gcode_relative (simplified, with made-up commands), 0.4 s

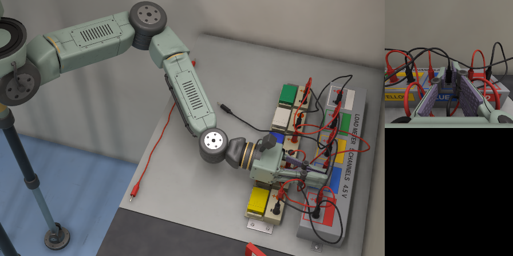R 912 -186 80, 94 -32 -6, -33 -95 1, 12. Base. Camera 621 -873 1084, 1 64 -77, 100 -2 -1

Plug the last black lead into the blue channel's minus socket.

G91 G1 X0.7 Y-0.3 Z3.6 A0.2 B0.0 C0.4 S21.7
